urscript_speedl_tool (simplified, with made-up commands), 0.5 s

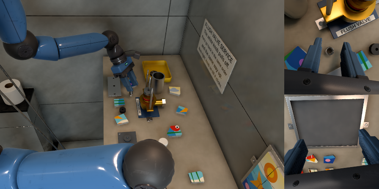R 28 524 164, 0 100 0, -29 0 96, 94. L -3 662 746, 44 87 -23, -46 0 -89, 36. Base. Camera 722, 4 69 72, 100 -6 0

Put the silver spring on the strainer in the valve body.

right: speedl(in_tool([0.000, 0.000, 0.000, 0.00, 0.00, 0.00]), a=5)
right: rq_move(0)
left: speedl(in_tool([-0.032, 0.000, 0.057, 0.00, 0.00, 0.00]), a=5)
left: rq_move(157)
set_base([0.000, 0.000, 0.000])
